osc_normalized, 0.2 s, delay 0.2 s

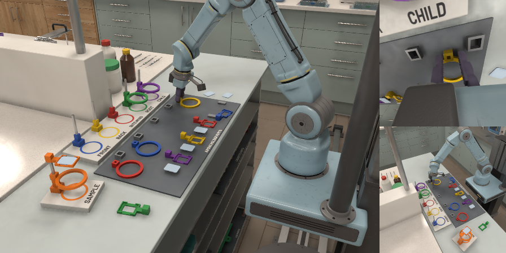R 545 -123 930, 18 1 -98, 0 -100 -1, 27. Camera 20 972 1529, 34 -79 -51, -92 -39 -2

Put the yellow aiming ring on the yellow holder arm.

[0.000, 0.000, 0.000, 0.000, 0.000, 0.000, 1.00]
